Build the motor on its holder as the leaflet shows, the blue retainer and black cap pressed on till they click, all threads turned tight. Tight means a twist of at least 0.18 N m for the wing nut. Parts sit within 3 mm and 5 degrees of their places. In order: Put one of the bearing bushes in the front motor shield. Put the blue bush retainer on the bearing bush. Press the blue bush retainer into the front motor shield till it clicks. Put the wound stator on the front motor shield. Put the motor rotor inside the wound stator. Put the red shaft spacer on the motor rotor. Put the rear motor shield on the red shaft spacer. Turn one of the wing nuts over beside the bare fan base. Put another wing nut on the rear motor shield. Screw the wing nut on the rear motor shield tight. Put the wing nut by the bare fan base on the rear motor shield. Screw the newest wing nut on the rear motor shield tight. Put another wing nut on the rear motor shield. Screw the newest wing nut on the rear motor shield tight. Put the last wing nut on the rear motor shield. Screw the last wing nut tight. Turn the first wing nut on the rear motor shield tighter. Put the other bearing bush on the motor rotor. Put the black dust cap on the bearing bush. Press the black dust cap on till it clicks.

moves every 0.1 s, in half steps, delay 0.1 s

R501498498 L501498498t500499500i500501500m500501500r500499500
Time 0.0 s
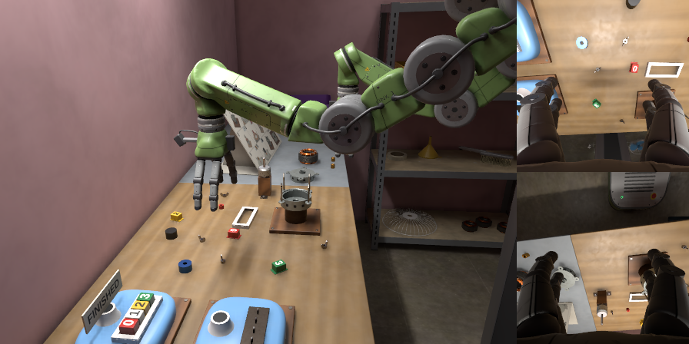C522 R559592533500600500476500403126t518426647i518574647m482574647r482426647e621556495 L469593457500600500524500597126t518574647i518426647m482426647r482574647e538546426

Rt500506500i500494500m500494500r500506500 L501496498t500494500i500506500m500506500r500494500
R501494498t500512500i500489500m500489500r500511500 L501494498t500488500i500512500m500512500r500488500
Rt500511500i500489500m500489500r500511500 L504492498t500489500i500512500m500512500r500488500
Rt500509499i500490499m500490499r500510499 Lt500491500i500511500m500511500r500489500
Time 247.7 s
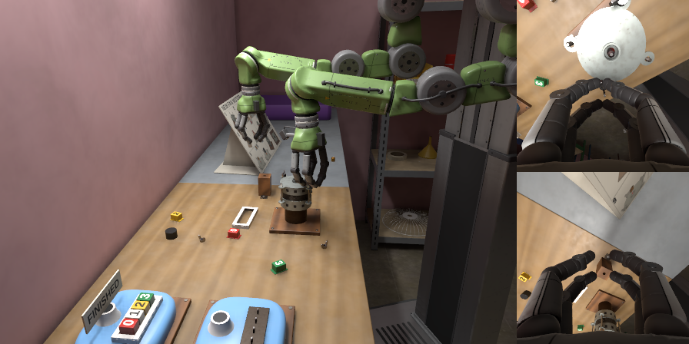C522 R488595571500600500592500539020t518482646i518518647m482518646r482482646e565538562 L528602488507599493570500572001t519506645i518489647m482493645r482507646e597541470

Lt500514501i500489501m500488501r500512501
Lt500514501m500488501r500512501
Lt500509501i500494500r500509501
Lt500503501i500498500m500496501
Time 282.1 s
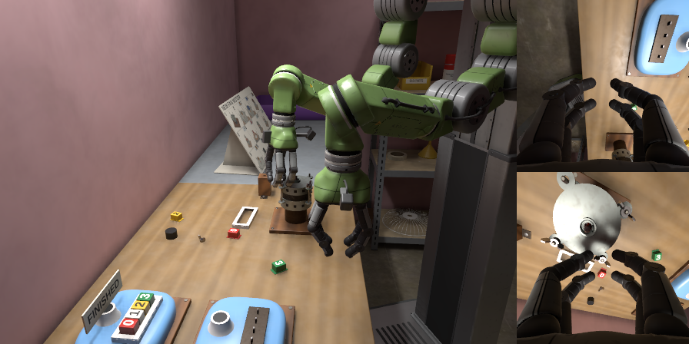C522 R507601492491599494528497404026t519479647i518521647m482521646r482479646e573560539 L529595400500600500401500513020t518518647i518482647m482482647r482518647e593543443

R504498498500378500500
R506498499500378503500
R507498501500376503500
R507500504500376503500
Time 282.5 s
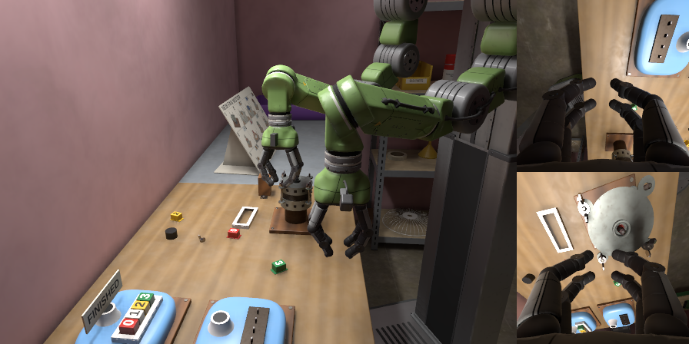C522 R508601490500599489596497471026t519479647i518521647m482521646r482479646e571557539 L529595400500600500401500513020t518518647i518482647m482482647r482518647e593544443

R507498504499376502500
R507498504499378502500
R505498504499378502500
R503498505499378502500
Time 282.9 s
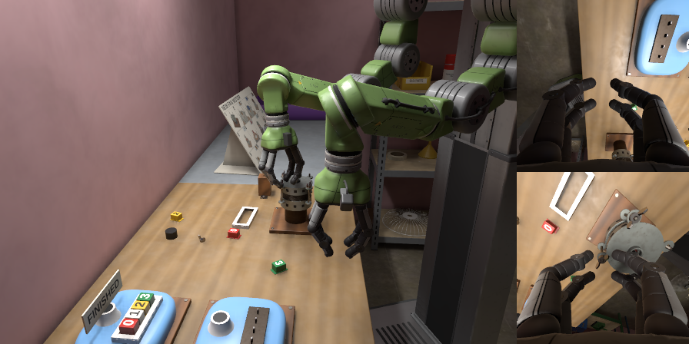C522 R509601491507599492583499556026t519479647i518521647m482521646r482479646e569552538 L529595400500600500401500513020t518518647i518482647m482482647r482518647e593544443

R503498505499376502500
R505498507499376502500
R504498508497378500500
R501498508498378499500
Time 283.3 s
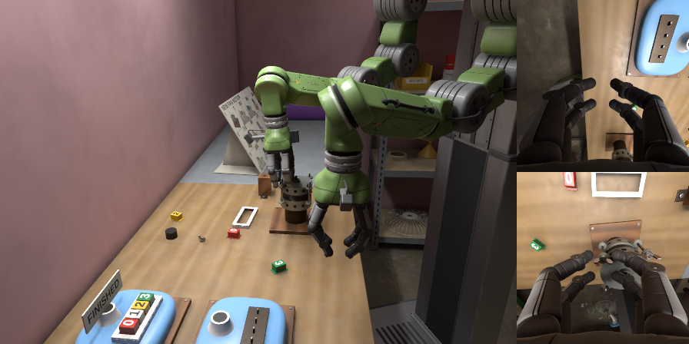C522 R510601492510599499520499598026t519479647i518521647m482521646r482479646e567546536 L529595400500600500401500513020t518518647i518482647m482482647r482518647e593544443

R499500507500378500500t500503500i500496500m500498500r500502500
R501500506500376500500t500505500i500494500m500496500r500505500
R501500508500384500500t500505500m500496500
R499498507500426500500t500505500i500494499m500496500r500505500
